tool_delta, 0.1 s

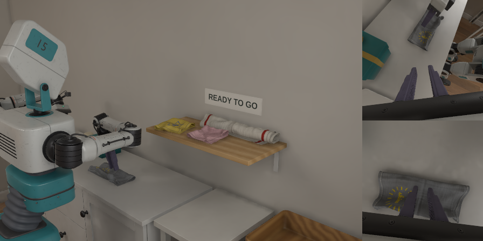R -342 759 1741, 14 98 15, 71 0 -71, 26. L -584 632 1876, 41 85 -33, -22 -26 -94, 30. Base. Camera 839, 0 29 96, 100 1 0

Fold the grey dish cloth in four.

R501500515500501500500 B500500500
